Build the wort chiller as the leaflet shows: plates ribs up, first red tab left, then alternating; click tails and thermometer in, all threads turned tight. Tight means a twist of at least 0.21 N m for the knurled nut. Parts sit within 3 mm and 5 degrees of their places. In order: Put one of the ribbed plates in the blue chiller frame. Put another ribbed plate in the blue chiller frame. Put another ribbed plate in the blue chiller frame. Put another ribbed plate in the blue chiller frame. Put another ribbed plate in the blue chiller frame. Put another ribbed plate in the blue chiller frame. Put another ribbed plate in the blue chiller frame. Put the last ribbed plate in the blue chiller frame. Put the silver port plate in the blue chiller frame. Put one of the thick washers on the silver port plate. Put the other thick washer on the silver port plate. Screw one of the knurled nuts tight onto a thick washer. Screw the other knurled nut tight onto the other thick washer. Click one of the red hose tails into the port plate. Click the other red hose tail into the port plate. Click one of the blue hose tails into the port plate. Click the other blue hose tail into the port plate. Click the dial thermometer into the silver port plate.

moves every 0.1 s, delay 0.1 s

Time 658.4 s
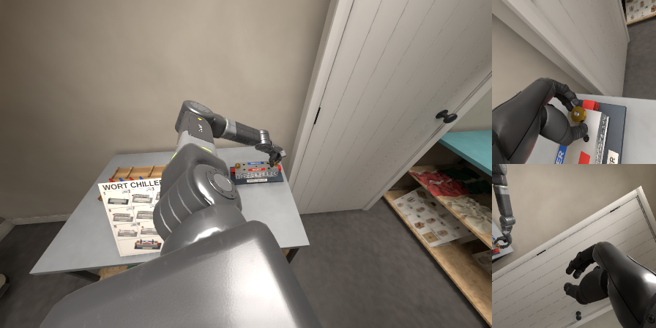C544 R614529272514574565460444572014t515532624i524561626m506561625r490540566l479539560e602540156 L535652410500600501430500429036t518479624i523426626m506429625r490459559l479460553e459562362 E567544

Lr500500504
Lr500500502l501500502
Lm500501500r500500502l501500502
Lr500500502
Ll500500502
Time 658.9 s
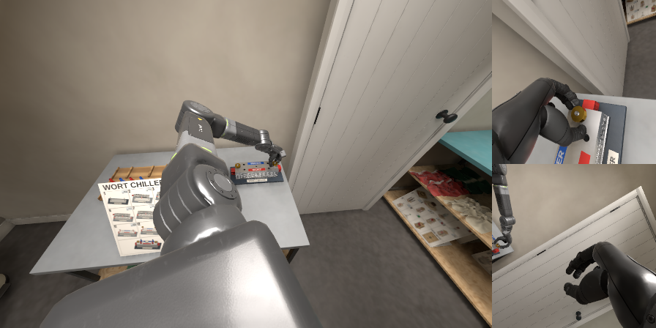C544 R614529272514574565460444572014t515532624i524561626m506561625r490540566l479539560e602540156 L535652410500600501430500429037t515479624i524428626m506427626r490459565l479461558e459562362 E567544

Lr500501501
hold
L500495499i500499500m500499500
L500487499
L500479499
L500475499
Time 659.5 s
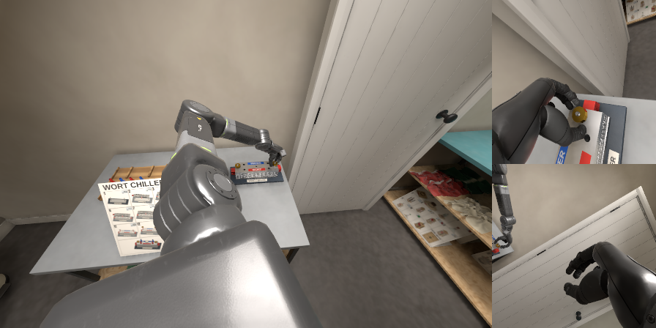C544 R614529272514574565460444572014t515532624i524561626m506562625r490540566l479539560e602540156 L535650410500600501430500429037t515479624i524427626m506427626r490460566l478461559e458561362 E567544

L500477498
hold
L500495498
L500499499
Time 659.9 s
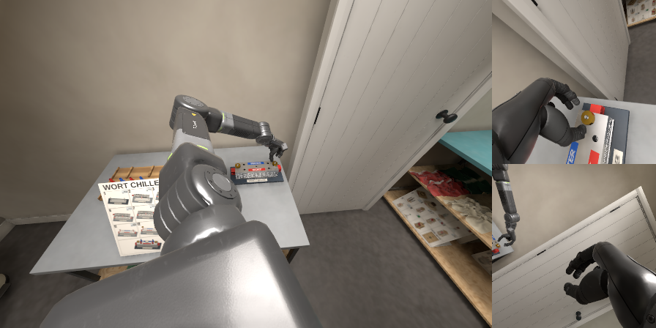C544 R614528272514574565459444572014t515532624i524561626m506562625r490540566l479539560e602540157 L535642410500600501430500429037t515479624i524427626m506427626r490460566l478461559e456558362 E567544

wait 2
Lt500502501i500497501m500502499
Lt499510502i498488502m499514491
Lt499521501i495477500m499525475
Lt500527498i493474497m500523462
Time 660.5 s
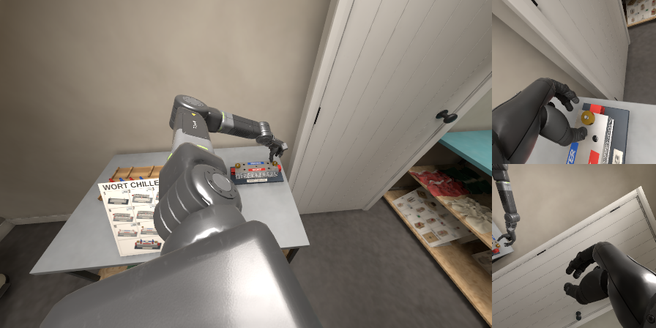C544 R614529272514574565459444572014t515532624i524561626m506562625r490540566l479539560e602540156 L535642410500600501430500429043t515486626i523418627m505436619r490460566l478461559e456558362 E567544

Lt501523497i494480496m501514461
Lm501504477
Lt500505499i498497499
Lm500501497
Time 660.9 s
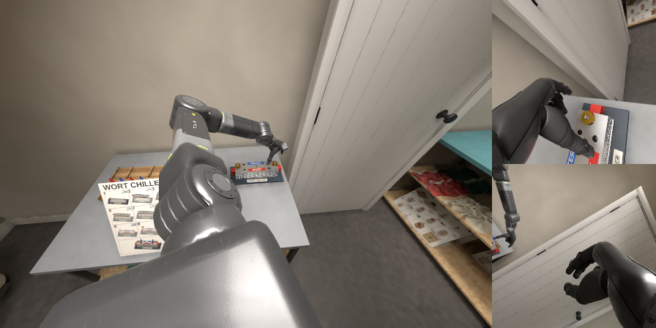C544 R614529272514574565460444572014t515532624i524561626m506561625r490540566l479539560e602540156 L535643410500600501430500429072t515512623i516394624m506456577r490460566l478461559e456558362 E567544

Lm500501498
hold
B498501503
B491505514
B480511531
B468516548
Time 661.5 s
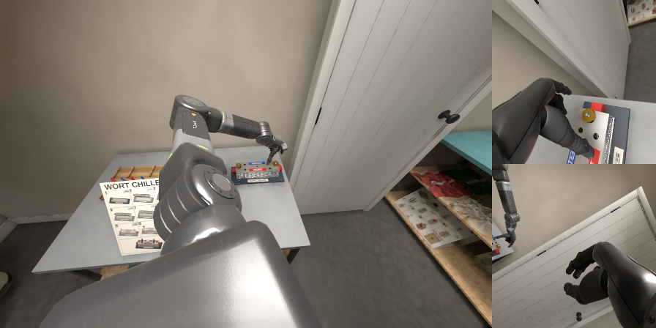C544 R614529272514574565460444572014t515532624i524561626m506561625r490540566l479539560e601540157 L535643410499600501430500429071t515512623i515395624m506457575r490460566l478461559e455558362 E567544

B458520560
B453522567
B453522569
B458519563
